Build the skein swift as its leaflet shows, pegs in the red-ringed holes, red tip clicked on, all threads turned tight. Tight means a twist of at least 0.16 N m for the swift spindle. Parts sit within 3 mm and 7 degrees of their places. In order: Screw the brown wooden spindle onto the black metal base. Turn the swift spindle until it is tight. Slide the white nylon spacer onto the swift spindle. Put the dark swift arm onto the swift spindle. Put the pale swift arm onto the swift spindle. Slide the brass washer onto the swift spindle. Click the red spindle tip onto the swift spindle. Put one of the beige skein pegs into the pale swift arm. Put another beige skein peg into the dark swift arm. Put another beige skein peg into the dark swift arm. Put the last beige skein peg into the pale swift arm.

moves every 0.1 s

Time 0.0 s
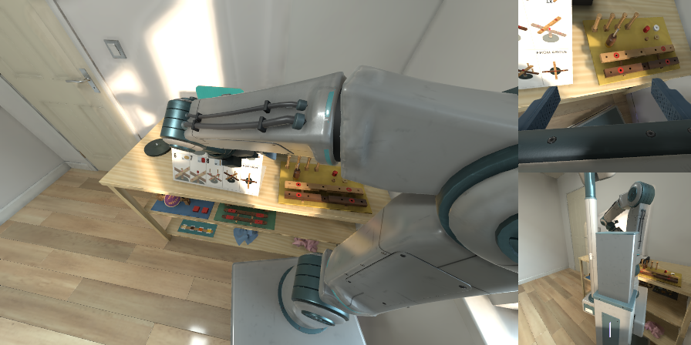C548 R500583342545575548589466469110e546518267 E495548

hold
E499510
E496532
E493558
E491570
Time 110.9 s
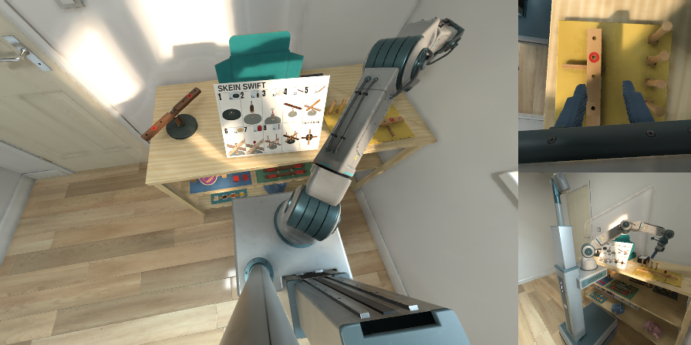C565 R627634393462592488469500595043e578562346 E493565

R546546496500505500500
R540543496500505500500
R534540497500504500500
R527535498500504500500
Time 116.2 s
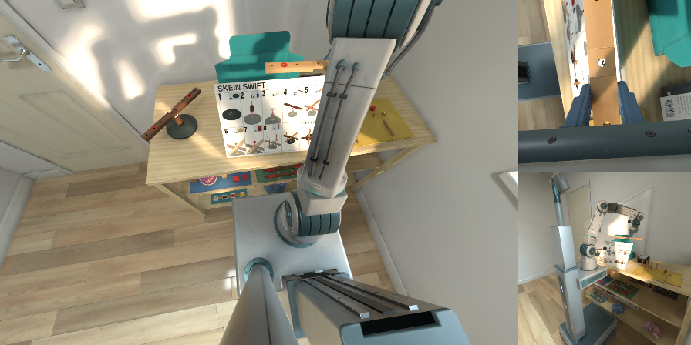C565 R559593390459591498494500600029e536522316 E493565

R429489509500506500500
R430490510500506501500
R430491510500506501500
R430492511500506501500
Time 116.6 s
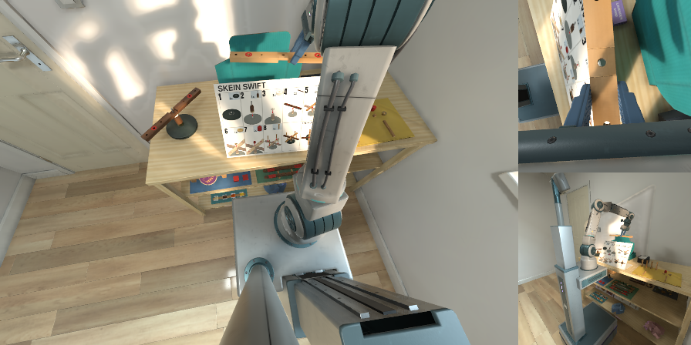C565 R527589394460591501504501600029e529520309 E493565

R429493511501506500500
R429493511501507500500
R429493510500507501500
R429494510500507501500e476506504
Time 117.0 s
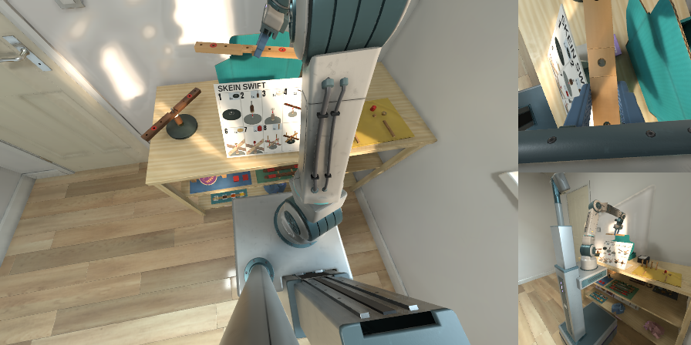C565 R499586399460592505514500599029e523520308 E493565

R430495510500507501500e473508506
R429496509501507500500
R429497508501507500500
R429498508500507501500
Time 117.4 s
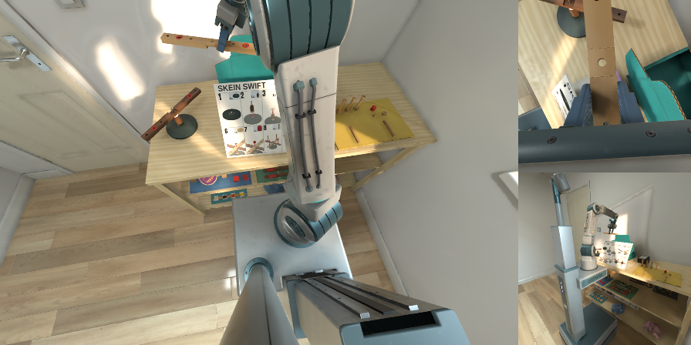C565 R471584403461592510523500597029e511524311 E493565

R428500507500508501500
R429503505500509501500
R430507501501510500500
R434516495501511500500
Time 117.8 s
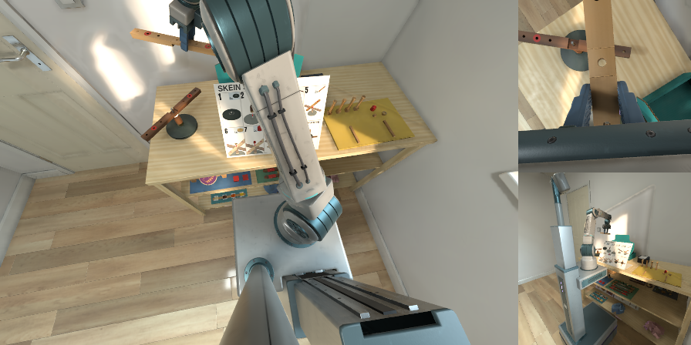C565 R442586405462592514535500594029e498531315 E493565

R440526489501512501500
R455540483500511501500
R472550481500510501500
R486551484500507500500
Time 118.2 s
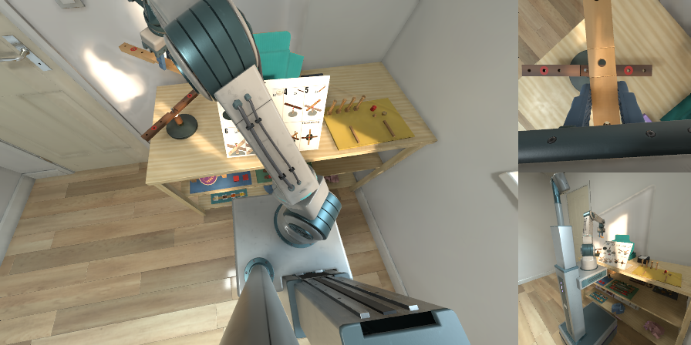C565 R423600400465591520549500587029e488535312 E493565

R492545488500505500500
R495539493500503500500e488506496
R496536496500502500500
R498533497
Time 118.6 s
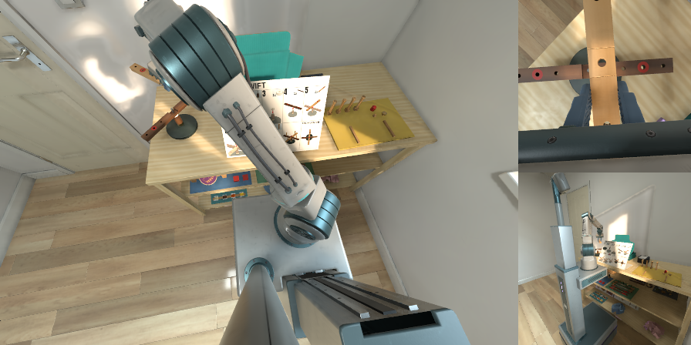C565 R420617396466591522554500584029e483538310 E493565

R498534497500501500500
R499534498
R499534499
R500532499500501500500
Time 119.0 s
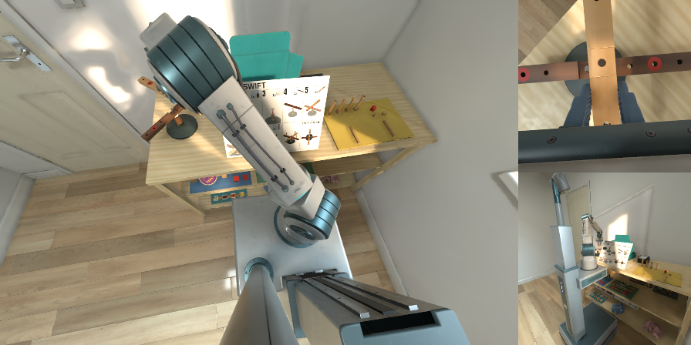C565 R419631395466592522555500584029e480541312 E493565

R499528499
R500518499
hold
R501500500
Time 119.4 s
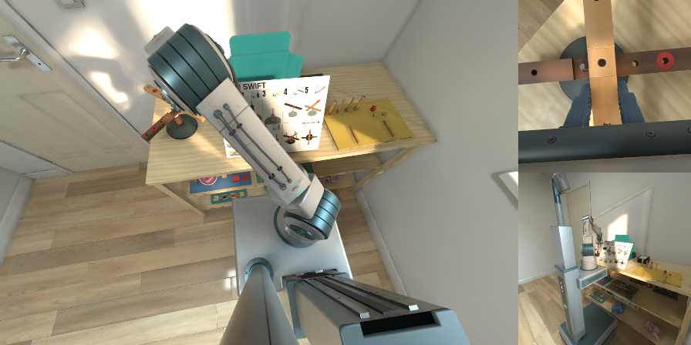C565 R419639395466592522555500583029e478544314 E493565

hold
hold
R496500494
R492501488
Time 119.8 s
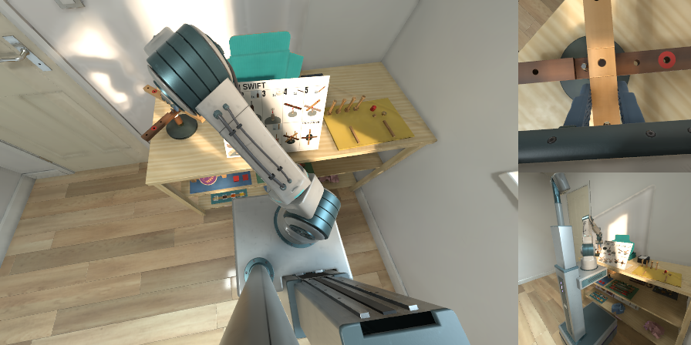C565 R418639394466592522555500583029e478544314 E493565

R490502485
R492502488501499500500
R496504493
R499507497
